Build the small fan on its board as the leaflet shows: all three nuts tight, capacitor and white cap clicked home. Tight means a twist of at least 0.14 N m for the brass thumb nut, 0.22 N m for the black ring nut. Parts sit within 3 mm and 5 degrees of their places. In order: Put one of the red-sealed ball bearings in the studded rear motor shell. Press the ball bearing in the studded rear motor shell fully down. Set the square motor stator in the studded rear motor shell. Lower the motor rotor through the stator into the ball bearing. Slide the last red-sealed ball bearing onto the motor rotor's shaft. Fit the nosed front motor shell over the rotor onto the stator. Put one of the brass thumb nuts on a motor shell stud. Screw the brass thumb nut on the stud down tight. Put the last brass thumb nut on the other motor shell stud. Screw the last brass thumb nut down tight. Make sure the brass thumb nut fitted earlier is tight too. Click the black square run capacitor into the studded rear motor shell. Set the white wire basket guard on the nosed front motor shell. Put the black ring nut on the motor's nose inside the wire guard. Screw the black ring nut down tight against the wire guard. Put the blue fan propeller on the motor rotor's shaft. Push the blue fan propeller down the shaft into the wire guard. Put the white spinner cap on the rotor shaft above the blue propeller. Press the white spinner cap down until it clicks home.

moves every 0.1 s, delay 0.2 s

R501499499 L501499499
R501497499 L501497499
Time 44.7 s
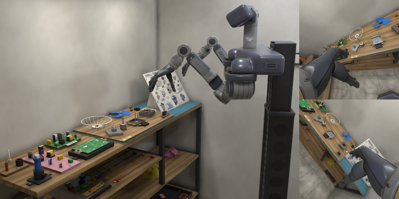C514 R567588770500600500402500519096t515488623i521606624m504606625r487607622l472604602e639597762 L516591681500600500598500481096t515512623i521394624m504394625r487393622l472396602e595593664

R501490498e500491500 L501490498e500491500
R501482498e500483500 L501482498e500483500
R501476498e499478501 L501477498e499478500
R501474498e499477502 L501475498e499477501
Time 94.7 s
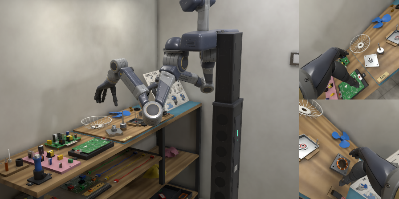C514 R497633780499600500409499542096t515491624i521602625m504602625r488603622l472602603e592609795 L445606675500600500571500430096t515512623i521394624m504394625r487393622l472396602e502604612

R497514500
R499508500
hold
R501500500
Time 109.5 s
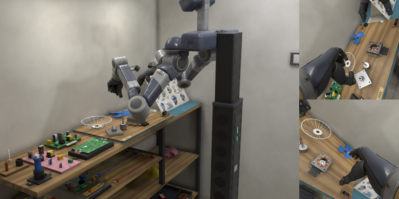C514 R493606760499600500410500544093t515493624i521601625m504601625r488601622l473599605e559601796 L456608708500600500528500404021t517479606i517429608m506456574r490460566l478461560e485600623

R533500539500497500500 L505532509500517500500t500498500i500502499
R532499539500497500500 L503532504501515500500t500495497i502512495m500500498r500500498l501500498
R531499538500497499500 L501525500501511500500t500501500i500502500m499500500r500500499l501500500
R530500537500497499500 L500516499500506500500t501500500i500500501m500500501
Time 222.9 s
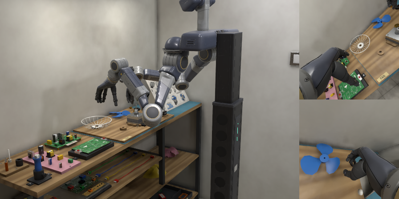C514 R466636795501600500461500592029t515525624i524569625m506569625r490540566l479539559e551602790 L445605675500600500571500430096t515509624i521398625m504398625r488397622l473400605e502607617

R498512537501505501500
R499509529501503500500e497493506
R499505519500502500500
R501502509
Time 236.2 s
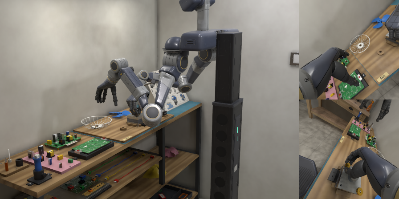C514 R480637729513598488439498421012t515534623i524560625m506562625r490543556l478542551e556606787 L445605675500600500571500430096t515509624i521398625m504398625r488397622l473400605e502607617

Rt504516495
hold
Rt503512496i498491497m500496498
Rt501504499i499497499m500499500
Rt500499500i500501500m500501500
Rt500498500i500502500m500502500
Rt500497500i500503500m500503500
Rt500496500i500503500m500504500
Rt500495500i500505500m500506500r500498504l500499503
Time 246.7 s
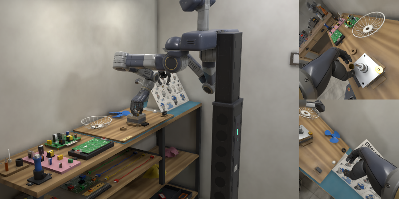C514 R522605796500600500406500534029t515525624i524569625m506569625r490541566l479539559e600610793 L480637728501600500569500572030t515476624i523431625m506431625r490460566l479461560e463554689

hold
Lt501496500i500501500m500501500
Lt502482495i499508498m500508497r500500498l500500498
Lt501495500i500502500m500502500r500500499l501500500
Lt501484495i499508498m500508498r500500498l501500498
L500501498t503474489i499512496m500511496r500500497l501500497
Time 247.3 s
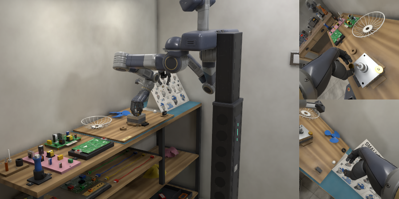C514 R522605796500600500406500534029t515525624i524569625m506569625r490541566l479539559e600610793 L480637729501600500569500572017t516468623i523436624m506436623r490460565l478461559e463555689

L500504498t499506501i501498501m500498501r500500501l500500501
L499505498t499509503i501496502m500494503l500500502
L499505498t498510503i501495502m500493503
L500503499t499505501i500498501m500497501
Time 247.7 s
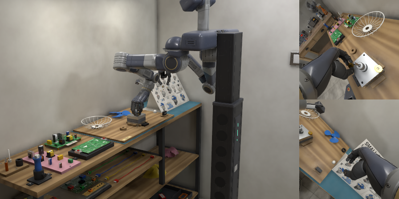C514 R522605796500600500406500534029t515525624i524569625m506569625r490541566l479539559e600610793 L480638729500600500569500572016t516468623i523436625m506437624r490460564l479461558e464555690

Lm500500499
Lt500503500i500501499m500501499
Lm500501500
hold
L501500499t500499500i500501500
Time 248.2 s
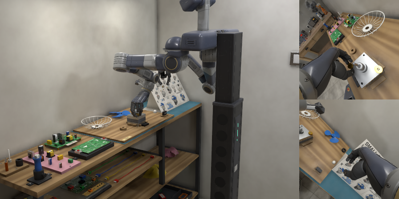C514 R522605796500600500406500534029t515525624i524569625m506569625r490541566l479539559e600610793 L480639728501600500569500572023t515472624i524434625m506434625r490460566l479461559e464556690

L501497499t501492498i499505499m500503498r500500499l500500499
L501495499500501500500t501486496i499507498m500506497r500500497l500500497
L501496499500503500500t502482495i499509498m500508497l501500497
L500498498500514501500t501484495i499508498m500506498r500500497e499491499
L499499498501532501500t501484495i499509498m500505499r500500497l501499498
L499499498501543500500t501484494i498510497m500506498l500500498e496479490
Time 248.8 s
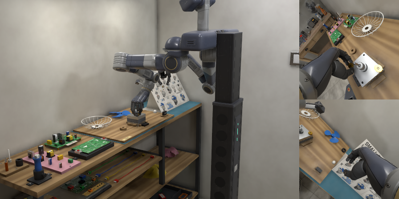C514 R522605796500600500406500534029t515525624i524569625m506569625r490541566l479539559e600610793 L480638729501600500573500569012t516466623i524438625m506439623r490460563l479461557e463554689

L499498498500547500500t501483494r500500497l500500498
L499499499500547500500t502482494m500507498l500500498e495476482
L500499499500547500500i499509497r500499497l500499498
L500499499501547500500
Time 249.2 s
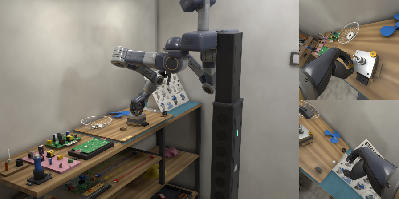C514 R522605796500600500406500534029t515525624i524569625m506569625r490541566l479539559e600610793 L480638728500600500598500519012t515466623i523439625m506440623r490460560l479460554e462547686

L500499499501547500500e490490453
L500499499500535500500t501491497i499504499m500503499e492501457
Lt499500500i499500500m500500499r500501501
L500499500501490500500t499502500i499499500m500498500
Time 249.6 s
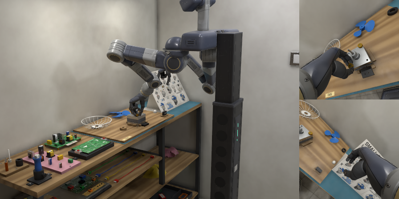C514 R522605796500600500406500534029t515525624i524569625m506569625r490541566l479539559e600610793 L480638728501600500586499449011t516466624i524439625m506440624r490459557l479460552e459539671

L501499501501468500500t499502500i500498500m500498500
L501500500500456500500m500498500e503529531
L501500499500452500500i500500499m500499500
L501500499500452500500i500501500e507530527
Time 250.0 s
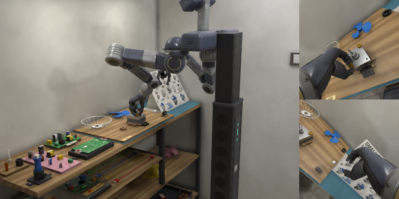C514 R522605796500600500406500534029t515525624i524569625m506569625r490541566l479539559e600610793 L480637728501600500594499465017t515469624i523437625m506438624r491460558l479460552e458548673

L501500499499452500500e508526524
L501500499499452500500
L501500499499453500500e508522515
L501500499500465500500i500499500m500498501r500499508l500501507e506508512
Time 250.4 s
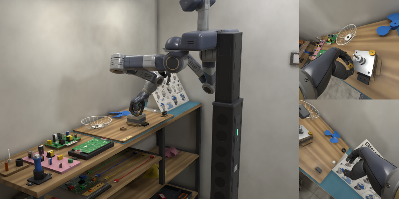C514 R522605796500600500406500534029t515525624i524569625m506569625r490541566l479539559e600610793 L480637728501600500596499529017t515469624i523437625m506437624r491460558l479460552e460557682

L501500499500486500500t501492498i500503499m500501500r500499506l500501506
L500499499500511500500t501485496i499507498m500505499r499499502l500500502
L500499498500532500500m500506498r499500497l501499498e495485493
L500499498501544500500t501488496i499507498r500500497
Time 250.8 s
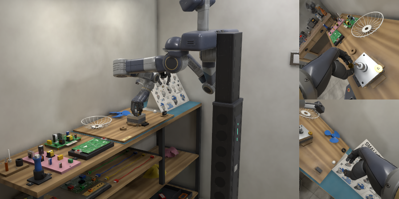C514 R522605796500600500406500534029t515525624i524569625m506569625r490541566l479539559e600610793 L480638729501600500570500571016t515468624i523437625m506436624r491460564l479461558e463563686

L499499498501547500500t501486495i499508498m499505498r500500497l501499498e492473483
L499499499500547500500t501484495i499509498m499506498r500500497l500500498
L499499499500547501500t501482494i499509497m500506498l500500498e492472474
L500499499501548500500i499510497m500507498r500499497l500500498e494470469
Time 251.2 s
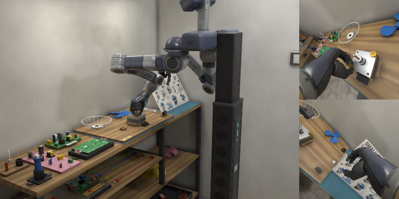C514 R522605796500600500406500534029t515525624i524569625m506569625r490541566l479539559e600610793 L480638728501600500598499519012t516466623i523439625m506439624r490459561l479460555e460554681

L500499499501548500500t501481493l500499498e496469465
L500499499501535500500t500490497i499505499m500503499r500500499l500500499
Lt500501500i499500500m500500499r500501501l500500501
L500500500500490500500t500502500i499499500m500498500
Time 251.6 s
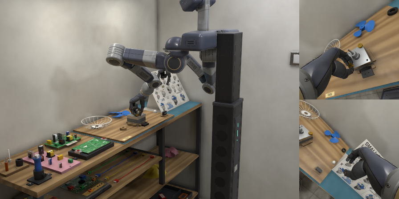C514 R522605796500600500406500534029t515525624i524569625m506569625r490541566l479539559e600610793 L480638728500600500586499449011t516466624i524440625m506440624r490459558l478459553e458542669

L500500501500468500500t500502500i500498500m500498500r500500501e501520524
L501500500500456500500m500498500r500500501e504525534
L501500500500453500500m500499500
L501500499500452500500e507529527
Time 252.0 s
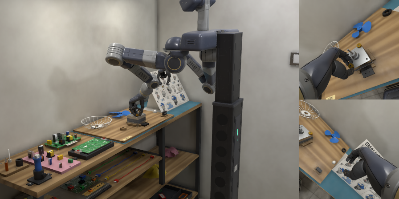C514 R522605796500600500406500534029t515525624i524569625m506569625r490541566l479539559e600610793 L480637728501600500591500458016t515469624i523438625m506438624r490460559l478459553e458544671

L501500498499452500500m500501500
L501499499499453500500e508526518
L501500499500453500500e508521515
L501500499500465500500t499500500i500501500m500498501r500500507l501502506e505509510
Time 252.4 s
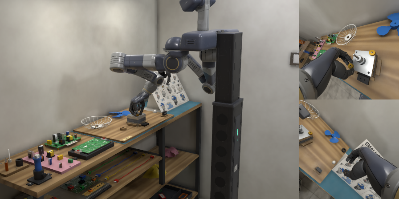C514 R522605796500600500406500534029t515525624i524569625m506569625r490541566l479539559e600610793 L480638728501600500596499529017t516469624i524437626m506437624r490460559l478459554e461556682

Lt500495499i499504499m500501500r500500506l501502505
L500499499500510500500t501487497i499507498m500505499r500499502l500500502
L500500499500532500500t502483495i499509497m500508497r500500497l500500497e496484495
L500499498500544500500t501488496i499507498m500504498r500500497
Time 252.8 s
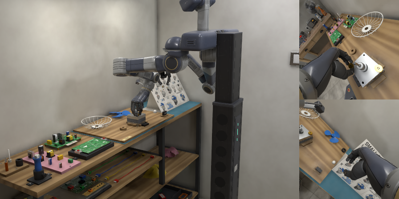C514 R522605796500600500406500534029t515525624i524569625m506569625r490541566l479539559e600610793 L480638729501600500572499569015t515468624i523438625m506438625r490460565l479461558e463561686

L500499498501547500500t501488496i499508498m500505498r500500497l501499498e494476485
L500500499501547500500t501486495i499509497r500500497l501499498
L500499499500547500500t501484495i498510497m500506498l501499498e493473475
L500499499501547500500t501481493i498510496m500507497r500499497l500500498e495470471
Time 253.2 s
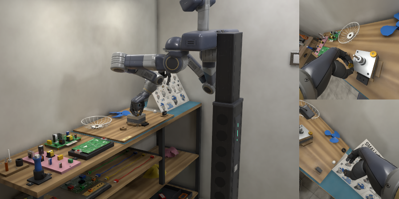C514 R522605796500600500406500534029t515525624i524569625m506569625r490541566l479539559e600610793 L480638728501600500598499519012t516466624i524439625m506440624r490460561l479460555e460553682

L500499499501547500500i498510497l500500498
L500499499500536500500
L501499499500517500500r499499498l500499499
Lt502483494e499501494
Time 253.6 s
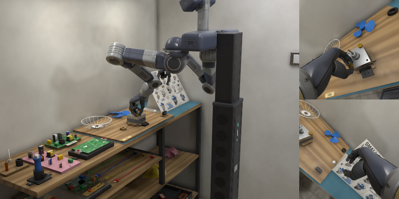C514 R522605796500600500406500534029t515525624i524569625m506569625r490541566l479539559e600610793 L480638728501600500586499449011t515466624i524440625m506440624r491459558l479460553e458541669

L500499500501500500500t501487496i498508497m500505498r499499499l500499499
Lt501490497i499506498m500503499r500498499l500499499
Lt501490497
L501499500500499500500t501495498i500503499m500502499r500499500
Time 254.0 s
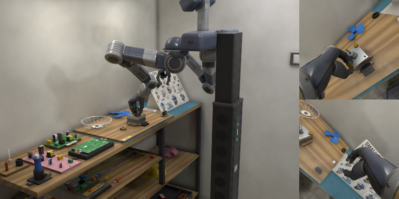C514 R522605796500600500406500534029t515525624i524569625m506569625r490541566l479539559e600610793 L480638728501600500577499436012t515466624i524440625m506440624r490458556l478459551e458540665

L501500500500497500500t500499500i499500500m500501500r500501500l500501501
L501500500500486500500t500501500i500499500m500499500
L501499500500468500500t500502500i500497500m500497500r500501500e501521524
L500500499500456500500e503527531
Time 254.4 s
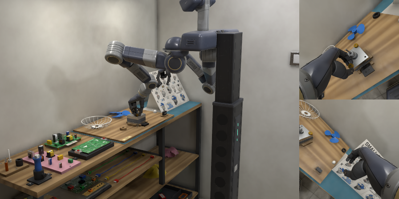C514 R522605796500600500406500534029t515525624i524569625m506569625r490541566l479539559e600610793 L480638728500600500579500438013t515467624i524439625m506439625r490457556l478458551e458540665

L501500499500453500500
L501500499499452500500e508529529
L501500499499452500500t500501500i500499500r500501502l501500501
L501500499499453500500r500502503l501501503e508525518
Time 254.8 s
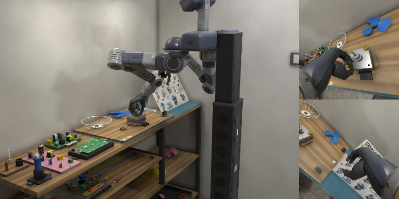C514 R522605796500600500406500534029t515525624i524569625m506569625r490541566l479539559e600610793 L480637729501600501600499492018t515470624i524436625m506436625r490458556l478459551e459551676

L501500498499453500500m500499500r500502503l501501504e508521515
L501500499500465500500i500501500r500501508l501502507e506511511
Lt501494499i499503499m500502500r500500506l500501505
L500499499500510501500t500498501i500503500m500502501r500499505
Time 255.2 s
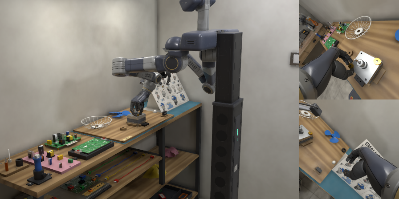C514 R522605796500600500406500534029t515525624i524569625m506569625r490541566l479539559e600610793 L480637728501600500579500561020t515470624i524435625m506436625r490460559l479460554e462562685

L500499498500532500500i500501500l500500501e496484495
L500499498501545500500t501495498i500503499m500502499r500499500l501500499
L500500499501548500500t502483495i499509498m499508497r500500497l501500497e493476484
L500500499500547500500t502479492i498511497m499510496
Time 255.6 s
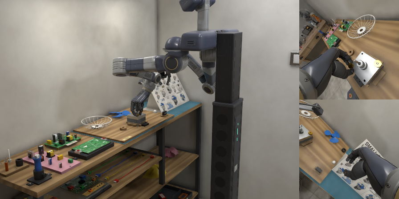C514 R522605796500600500406500534029t515525624i524569625m506569625r490541566l479539559e600610793 L480638729501600500585500553016t515468625i524437625m507437625r490460566l478461559e462560685

L500499499500547500500i498511497r500500497l501500497e493472475
L500499499501547500500r500500497e495470471
L500499499501547500500t500482494l500500498e496469466
L500499498500535500500t500491497i499505498m500504498r500500499l500500499
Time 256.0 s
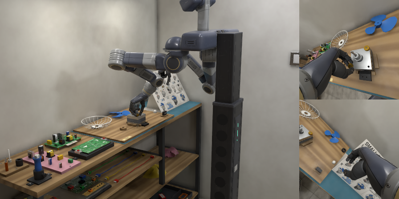C514 R522605796500600500406500534029t515525624i524569625m506569625r490541566l479539559e600610793 L480638729501600500598499483011t516465624i523440625m506440624r490460563l479461556e459549676

Lt500499500i500499500m501500500r500500502l500500501
L500499500501490500500t500502500i500499500m500499500r500500502e500506506
L500499500501467500500t500503500i500498500m500497500e501520523
L500500500500455500500
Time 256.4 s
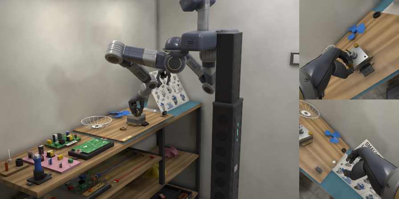C514 R522605796500600500406500534029t515525624i524569625m506569625r490541566l479539559e600610793 L480638728500600500580499440013t517467624i524438625m506439625r491460562l479461555e458541668

L500500500500452500500m500499500e505531530
L501500499500452500500e508528529
L501500499499452500500
L501500499499452500500e508524519
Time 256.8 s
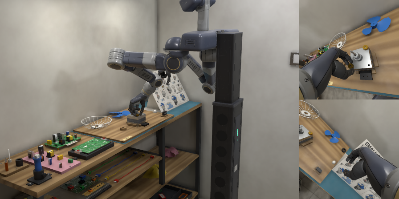C514 R522605796500600500406500534029t515525624i524569625m506569625r490541566l479539559e600610793 L480638729500600501600499501018t516469624i524437625m506437625r491460563l479461556e460553680

L501500499500453500500i500499500
L501499499500465500500t499499500i500501500r499500503l500500504e505509510
Lt499493498i499504499m500503499r499500502l500500502
L500499499500511500500t499498501i500503500m501502501r500500503l500500503
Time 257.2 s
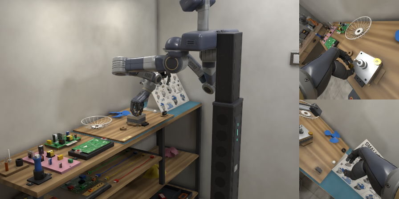C514 R522605796500600500406500534029t515525624i524569625m506569625r490541566l479539559e600610793 L480638728501600500575499566018t516469624i524436625m506437625r491460563l479461556e463562686

L500500499500533500500t500496499i500502499m500501500r500500501l500500501e496486494
L500500498500544500500t501489496i499506498m500504498r500499498l500499498e494479489
L500500498500547500500t502481493i499509497m500508496r500500497l501500497e493474485
L500499499501547500500r500500497l501499497
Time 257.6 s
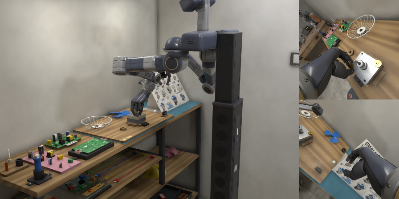C514 R522605796500600500406500534029t515525624i524569625m506569625r490541566l479539559e600610793 L480638729501600500589500545014t516467624i524438625m506439625r490460566l479461559e461556684

L500499499501547500500i499509497r500500497l501499498e493474474
L500499499501547500500t500482494m499507497r500500497l500500498e495472471
L500499499500547500500r500500497l500500498
L500499499500535500500t500491497i499504499m500504499r500500499l500500499
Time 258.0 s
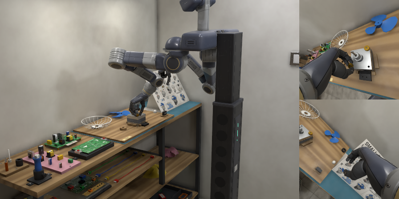C514 R522605796500600500406500534029t515525624i524569625m506569625r490541566l479539559e600610793 L480638728501600500599499483011t516466623i524440625m506440624r490460562l479460556e459547677

Lt500501500i500499500m501500500r500500502l500500501
L500499500501490500500t500502500i500499500m501499500r500500502
L500499500501468500500t500502500i500498500m500498500
L500500500500456500500i500499500e503530530
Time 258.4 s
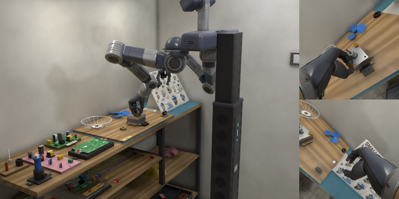C514 R522605796500600500406500534029t515525624i524569625m506569625r490541566l479539559e600610793 L480638728500600500580499440014t517467624i524438625m506439624r490460561l479460555e458541667

L501500500499453500500
L501500500500452500500e507530527
L501500499500451500500e508527523
L501500498499452500500
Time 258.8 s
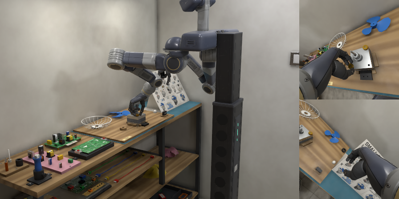C514 R522605796500600500406500534029t515525624i524569625m506569625r490541566l479539559e600610793 L480638729501600500600499491017t516469624i524437625m506437624r490460562l478460555e459551677

L501500498499453500500e508522515
L501500499499465500500t499498500i499500500r500500504l500501504e506507513
Lt499490498i499504499m500504499r500500502l501501502
L500499499501510500500t501483495i498508498m500507498r500499499l501500499
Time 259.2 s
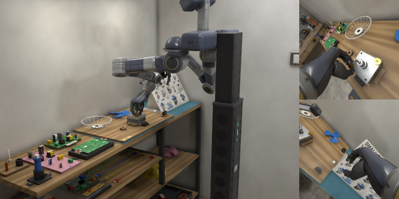C514 R522605796500600500406500534029t515525624i524569625m506569625r490541566l479539559e600610793 L480638728501600500575500566017t517469624i524437625m506437624r490460562l478460556e463562686

L500499498501532500500t502481493i498509497m500508497r500500497
L500499498500544501500t502482493i498510497m500508497r500500497l501500498e493479489
L499499499500548501500i499510497r500500497l500500498e493473486
L499499499500548500500l500500498
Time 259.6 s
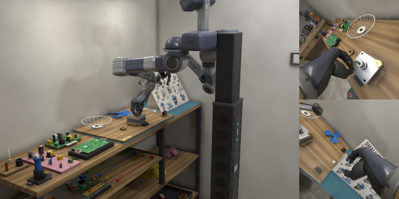C514 R522605796500600500406500534029t515525624i524569625m506569625r490541566l479539559e600610793 L480638729501600500589499545011t516465623i523438625m506440624r490460562l479461556e461557684

L500499499501547500500r500500497l500499498e492472473
L500499500501547500500e494468471
L500499500500547500500
L501499500500536500500t500482493r499499498l500499498e497477471
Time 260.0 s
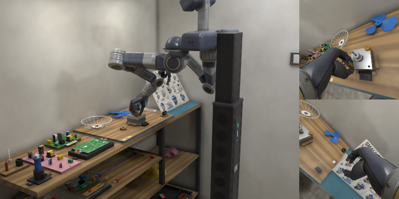C514 R522605796500600500406500534029t515525624i524569625m506569625r490541566l479539559e600610792 L480638728500600500599500483011t516466623i524439625m506440624r490460559l479460554e459548676

L501499500501517500500
hold
L501499500r500498499l500499499
hold
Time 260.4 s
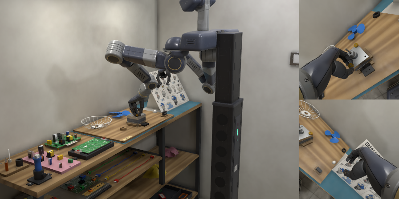C514 R522605796500600500406500534029t515525624i524569625m506569625r490541566l479539559e600610793 L480638728500600500577500436011t516466623i524439625m506440624r490459557l478459551e458539666

L501499500500499500500t500491498i499504499m500503499r500499500
L501499500500497500500t501500500i500501500m500501500r500501500l500501501
L501499500500486499500t500501500i500499500m500499500e501507511
L501500500500468499500t500502500i500498500m500498500r500501500
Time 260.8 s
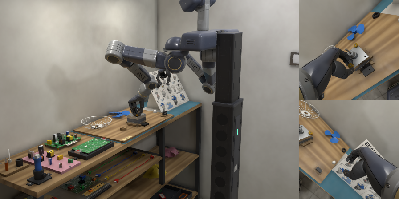C514 R522605796500600500406500534029t515525624i524569625m506569625r490541566l479539559e600610793 L480638728500600500578500437012t515466624i524439625m506440624r490458556l478458551e458539666

L501500500500456500500i500498500e503529531
L501500500499452500500e506528533
L501500499499452500500
L501500498499452501500e508526524
